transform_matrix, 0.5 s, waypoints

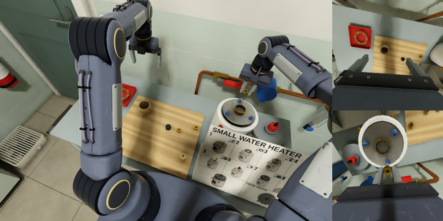R 618 -147 255, 0 0 -100, 15 99 0, 24. L 582 315 312, 0 0 -100, 7 -100 0, 110. Base. Head 20 56. Camera 42 24 811, 53 19 -83, 34 -94 0
right matrix: -0.988 0.153 0.001 0.618 0.153 0.988 0.001 -0.147 0.000 0.001 -1.000 0.255; gripper: 0.024
left matrix: 0.997 0.071 -0.004 0.582 0.071 -0.997 0.001 0.315 -0.004 -0.002 -1.000 0.312; gripper: 0.110
base: 0.000 0.000 0.000
head: 0.345 0.971

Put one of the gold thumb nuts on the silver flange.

right matrix: -0.988 0.153 0.000 0.617 0.153 0.988 0.001 -0.146 0.000 0.001 -1.000 0.219; gripper: 0.010
left matrix: 0.997 0.071 -0.004 0.582 0.071 -0.997 0.000 0.315 -0.004 -0.001 -1.000 0.312
head: 0.343 0.970
